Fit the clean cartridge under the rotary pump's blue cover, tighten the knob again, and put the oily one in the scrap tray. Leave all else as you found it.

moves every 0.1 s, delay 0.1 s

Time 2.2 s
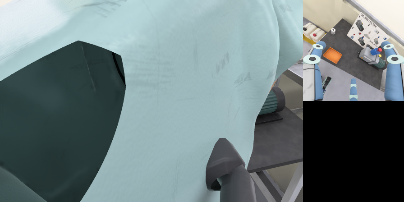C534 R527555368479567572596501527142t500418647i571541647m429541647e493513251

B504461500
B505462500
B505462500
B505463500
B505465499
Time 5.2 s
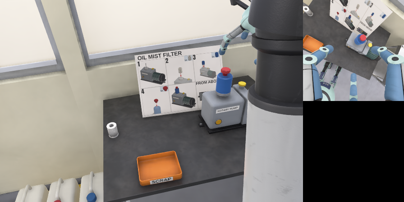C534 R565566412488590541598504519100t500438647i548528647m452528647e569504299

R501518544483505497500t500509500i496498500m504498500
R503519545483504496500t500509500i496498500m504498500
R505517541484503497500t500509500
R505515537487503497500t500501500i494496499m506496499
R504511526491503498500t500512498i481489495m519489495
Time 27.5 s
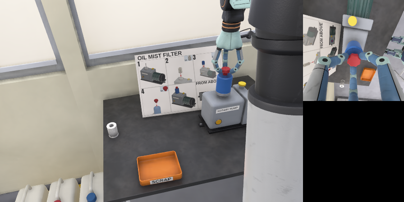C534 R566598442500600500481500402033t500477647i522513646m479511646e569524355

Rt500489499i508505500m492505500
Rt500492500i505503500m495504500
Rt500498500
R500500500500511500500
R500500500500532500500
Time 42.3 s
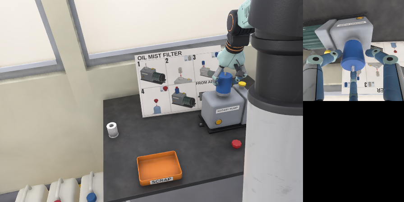C534 R566610441498595532411484542065t500460646i535520646m465520646e569515341

R500502500t500505500i496498500m504498500
Rt500499500i496498500m504498500
R500500500i496497500m499500500
Rt500504499i496497499m504497499
R500499500t500510498i490494497m510494497
R501494500t500514497i486492495m515492496
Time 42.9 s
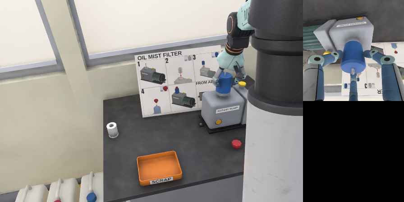C534 R566610441498595532411484542059t500462647i531518647m467519646e569515341

R500487500t500512497
R500476500
R500465500
R500460499
R500463499
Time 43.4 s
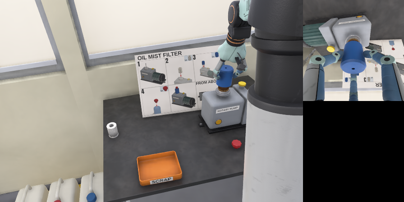C534 R566600441498595532411484542056t500464647i531518646m469518646e569513338

R500472500
R500483501
R500491501
hold
hold
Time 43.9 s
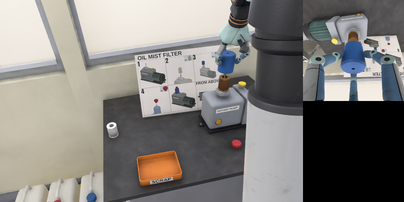C534 R566587441498595532411484542056t500464647i531518646m469518646e569512335

hold
R499495498
R496491495500499500500
R487491487500498500500
R477495479500497500500
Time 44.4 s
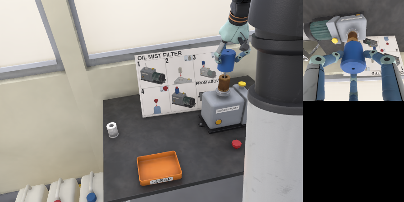C534 R565585439498595532410484541056t500464647i531518646m469518646e569512334

R469503471500497500500
R466512467499496500500
R468522469499495500500
R470531472499495500500
R476538477498495500500
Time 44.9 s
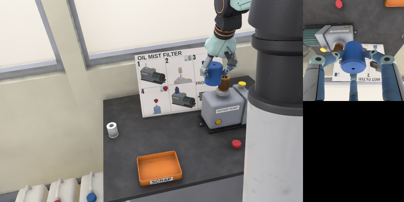C534 R548591423496595531407485535056t500464647i531518646m469518646e568508322

R480544481498495500500
R485549485499495500500
R489549489499495500500
R491551492499495501500
R493553494500495501500
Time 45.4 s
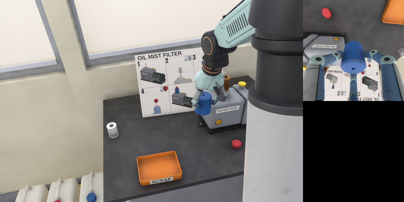C534 R539620414494596529404486525056t500464647i531518646m469518646e565510328

R497551496500496500500
R498551497499497500500
R499547499499498500500
R500541500500498500500
R500530500
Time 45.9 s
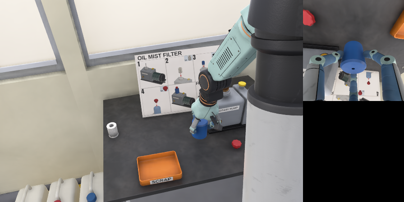C534 R538647412492596527403486520056t500464647i531518646m469518646e560518344

R500519499
R501513499
R501509500
hold
R500501500
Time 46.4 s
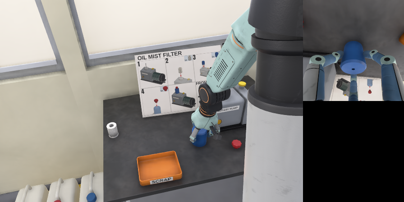C534 R538653412492596528403486519055t500464646i531518646m469518646e558521348

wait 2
Rt500506499i493496499m506496499
R500500500t500499500i500500501m501500500
Rt500498500i502501500m498501500
Rt500496500i503502500m497502500
R500499500t500491500i507504500m493504500
R500497500i507504500m493504500
R500494500m495502500
R500489500t500499500
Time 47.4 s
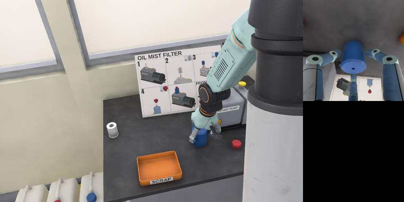C534 R538653412492596528403486519073t500455647i538522647m462523646e559520347

R500479500
R500468500
R500459500500502500500
R501453501501503500500
R503450503501504500500
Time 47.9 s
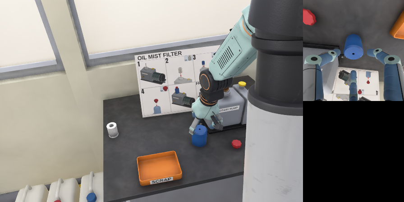C534 R538639412492596528403486520075t500455647i539523647m461522646e562515338

R505450505501505500500
R508450508501505500500
R512452511501505500500
R516454516501505500500
R520459520501505500500
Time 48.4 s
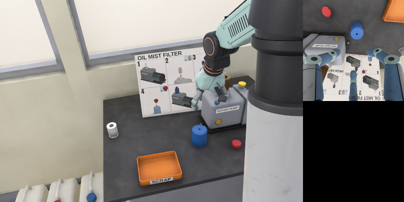C534 R542612416494595531405485528075t500455647i539523647m461522646e567508324

R525465525501505500500
R530473528501505500500
R533481532502505500500
R533490533502505500500
R530500529501504500500
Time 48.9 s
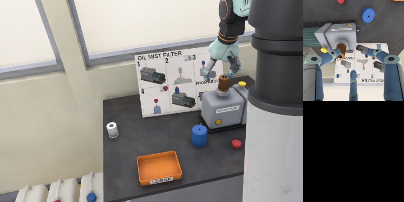C534 R558593432497594534409483538075t500455647i539523647m461522646e568510329

R523508522501503500500
R514512513502502500500
R505511505502502500500
R501506501
hold
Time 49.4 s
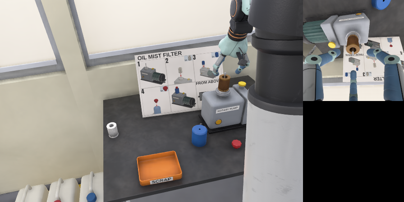C534 R566597441498594535411482542075t500455647i539523647m461522646e569512335

hold
hold
R500503499t500505500i496497500m504498500
R500508500
R500515500t500505500i496497500m504498500
R500520501t500505500i496498500m504498500
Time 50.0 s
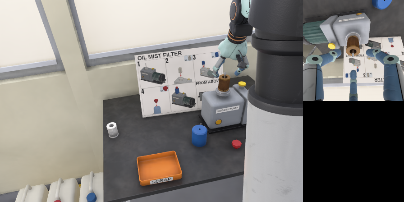C534 R566600441498593536411482542067t500459647i537521647m464521646e569513336

R500523501t500505500i496498500m504498500
R501523500t500505500i496498500m504498500
R501516500t500505500i496498500m504498500
R500510500t500505500i496497500m504498500
R500504500t500505500i496497500m504498500
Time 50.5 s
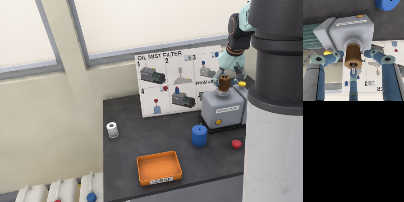C534 R566610441498593536411482542056t500465647i532518647m468519646e569514340

R500501500t500505500i496497500m504498500
Rt500505500i495498500m504498500
Rt500505500i495498500m504498500
Rt500500499i495498500m504497500
Rt500499500i496497500m504497500
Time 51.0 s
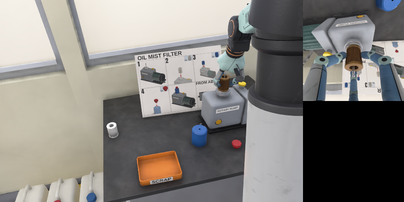C534 R566612441498593536411482542043t500472647i526515647m474516646e569515340

Rt500502499i498499499m501499499
R500499500t500508498i494497497m505497498
R500495500t500513496i489494495m510495496
R500488500t500513496i486492494m513493495
R500477500
